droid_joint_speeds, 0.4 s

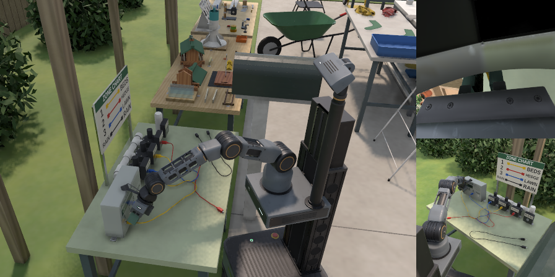R joints -10 56 57 2 33 37, 756 129 893, 54 12 -83, -37 -86 -36, 13. Torso joints 439. Base. Camera 755 1289 2061, -22 -80 -56, -97 25 2

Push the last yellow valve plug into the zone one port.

[0.02, 0.09, -0.17, 0.02, 0.08, -0.03, 1.00, 0.000, 0.000, 0.000, 0.000]
